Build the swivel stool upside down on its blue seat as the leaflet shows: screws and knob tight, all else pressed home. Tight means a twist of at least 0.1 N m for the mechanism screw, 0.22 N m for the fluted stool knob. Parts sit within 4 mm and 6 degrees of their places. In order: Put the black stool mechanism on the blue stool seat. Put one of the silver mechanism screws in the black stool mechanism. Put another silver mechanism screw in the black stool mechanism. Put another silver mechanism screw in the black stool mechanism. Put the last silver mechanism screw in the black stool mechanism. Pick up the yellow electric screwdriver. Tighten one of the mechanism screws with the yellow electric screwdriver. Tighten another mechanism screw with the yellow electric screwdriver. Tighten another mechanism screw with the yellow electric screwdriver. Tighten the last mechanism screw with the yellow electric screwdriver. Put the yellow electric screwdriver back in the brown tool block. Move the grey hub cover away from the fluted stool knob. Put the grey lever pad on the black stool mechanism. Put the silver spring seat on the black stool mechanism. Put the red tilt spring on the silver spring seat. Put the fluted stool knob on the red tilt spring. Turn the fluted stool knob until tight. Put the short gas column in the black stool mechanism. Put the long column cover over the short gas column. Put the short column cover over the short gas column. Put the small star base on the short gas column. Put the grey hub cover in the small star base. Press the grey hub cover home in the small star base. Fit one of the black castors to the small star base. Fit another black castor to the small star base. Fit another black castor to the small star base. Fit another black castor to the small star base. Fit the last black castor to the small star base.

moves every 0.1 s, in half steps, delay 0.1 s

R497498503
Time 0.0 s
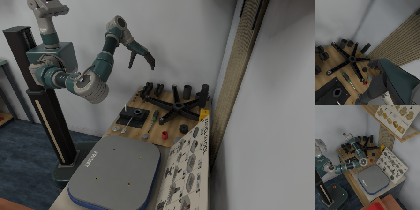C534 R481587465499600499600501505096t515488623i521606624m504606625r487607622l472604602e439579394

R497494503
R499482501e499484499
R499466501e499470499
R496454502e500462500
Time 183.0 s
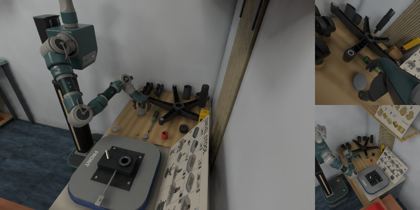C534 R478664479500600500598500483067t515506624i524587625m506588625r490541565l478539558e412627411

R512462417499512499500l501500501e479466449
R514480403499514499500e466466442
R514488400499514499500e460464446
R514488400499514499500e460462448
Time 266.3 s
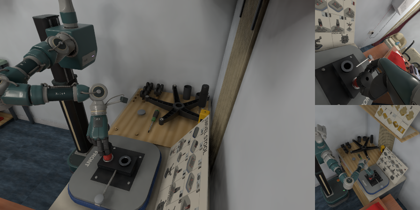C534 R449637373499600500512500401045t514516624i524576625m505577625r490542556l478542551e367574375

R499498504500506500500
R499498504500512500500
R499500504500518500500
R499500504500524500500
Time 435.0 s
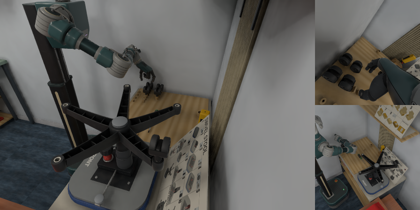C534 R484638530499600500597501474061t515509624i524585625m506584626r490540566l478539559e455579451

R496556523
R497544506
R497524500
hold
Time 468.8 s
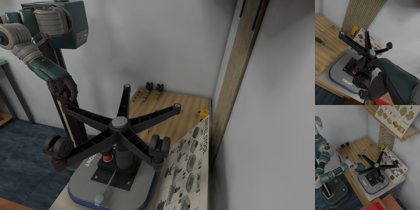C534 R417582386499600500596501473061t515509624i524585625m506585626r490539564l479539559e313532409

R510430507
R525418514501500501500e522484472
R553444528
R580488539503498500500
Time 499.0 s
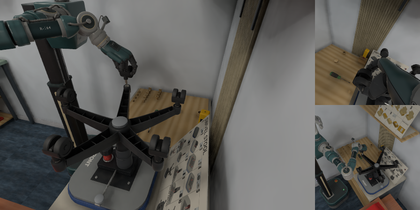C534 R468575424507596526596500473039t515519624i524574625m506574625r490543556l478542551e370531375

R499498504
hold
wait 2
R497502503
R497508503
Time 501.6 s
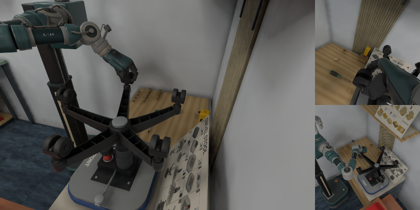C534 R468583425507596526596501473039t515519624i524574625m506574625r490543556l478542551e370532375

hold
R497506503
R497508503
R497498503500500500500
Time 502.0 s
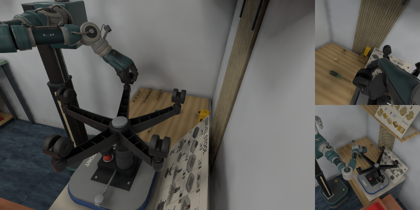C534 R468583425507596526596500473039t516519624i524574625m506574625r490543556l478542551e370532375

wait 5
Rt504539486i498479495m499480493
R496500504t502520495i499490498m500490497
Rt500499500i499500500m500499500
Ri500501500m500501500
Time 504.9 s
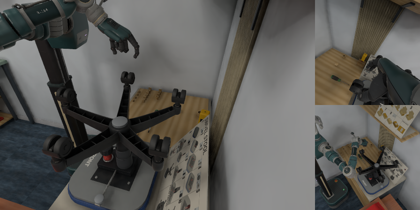C534 R468556425507596526596500473076t515501624i524593625m506593626r490540565l479539559e375532374

hold
hold
hold
hold
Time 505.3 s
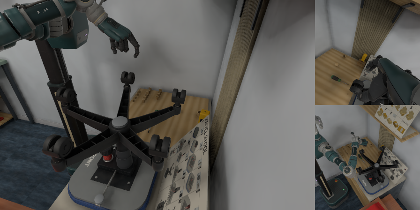C534 R469555425507596526596500473076t515501624i524593625m506593626r490540565l479539559e375532374

hold
hold
hold
hold
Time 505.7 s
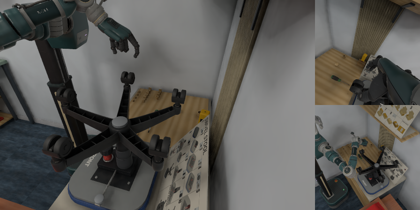C534 R469556425507596526596500473076t515501624i524593625m506593626r490540565l479539559e375532374

hold
hold
hold
hold
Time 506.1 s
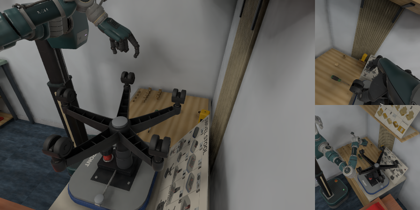C534 R469556425507596526596500473076t515501624i524593625m506593626r490540565l479539559e375532374

done
